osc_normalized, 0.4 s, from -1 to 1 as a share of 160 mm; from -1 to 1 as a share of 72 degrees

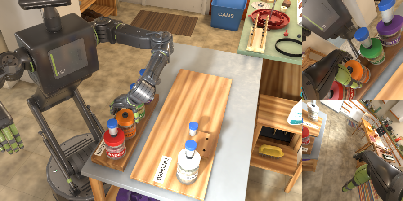R 359 -352 280, 0 0 -100, 100 0 0, 96, tips 15 -12 123, 21 106 124, 4 106 125, -13 107 122, -28 104 102. L 406 64 132, 0 0 -100, 99 16 0, 85, tips 15 3 124, 21 -96 125, 4 -97 125, -13 -98 121, -27 -95 107. Base. Camera 1112 -414 991, -56 48 -68, 65 76 0

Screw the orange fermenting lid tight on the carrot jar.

[0.000, 0.000, 0.000, 0.000, 0.000, 0.000, -1.00, 0.000, 0.000, 0.000, 0.000, 0.000, 0.000, 0.000, 0.000, 0.000, 0.000, 0.000, 0.000, 0.000, 0.000, 0.000, 0.001, 0.000, 0.077, 0.001, 0.001, 0.024, -0.77, 0.000, 0.000, 0.000, 0.000, 0.000, 0.000, 0.000, 0.000, 0.000, 0.000, 0.000, 0.000, 0.000, 0.000, 0.000, 0.000, 0.000, 0.000]
